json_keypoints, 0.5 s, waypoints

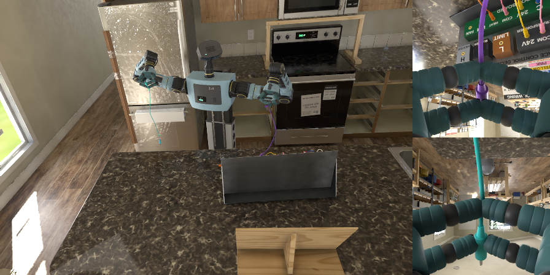R 460 -232 485, 79 21 -58, -26 97 0, 0, tips 19 -4 108, 19 6 108, -19 9 107, -19 -10 107. L 365 452 377, 60 -10 -79, 16 99 -1, 0, tips 19 4 108, 19 -6 108, -19 -5 105, -19 5 104. Base. Camera 1826 713 1146, -77 -34 -54, -35 93 -8
{"right": {"points": [365.6, -257.4, 554.5, 462.7, -241.7, 485.1, 457.5, -222.4, 485.1], "thumb": [18.6, -4.5, 108.0], "index": [18.6, 5.9, 108.2], "middle": [-18.6, 9.4, 106.8], "ring": [-18.6, -10.4, 107.0]}, "left": {"points": [292.3, 464.5, 471.9, 366.1, 462.0, 376.8, 363.0, 442.3, 377.0], "thumb": [18.6, 3.9, 107.6], "index": [18.6, -5.6, 107.9], "middle": [-18.6, -4.9, 104.8], "ring": [-18.6, 4.8, 104.4]}, "base": [0.0, 0.0, 0.000]}

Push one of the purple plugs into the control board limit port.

{"right": {"points": [365.9, -258.8, 554.3, 463.1, -243.2, 484.8, 457.9, -223.7, 484.9], "thumb": [18.6, 7.7, 96.8], "index": [18.6, -13.4, 88.7], "middle": [-18.6, -8.1, 90.5], "ring": [-18.6, 7.3, 91.3]}, "left": {"points": [392.9, 415.5, 362.6, 420.5, 427.6, 246.0, 422.2, 407.7, 246.1], "thumb": [18.6, -8.9, 96.2], "index": [18.6, 13.4, 89.6], "middle": [-18.6, 8.2, 93.2], "ring": [-18.6, -8.2, 93.0]}, "base": [0.1, 0.1, 0.000]}
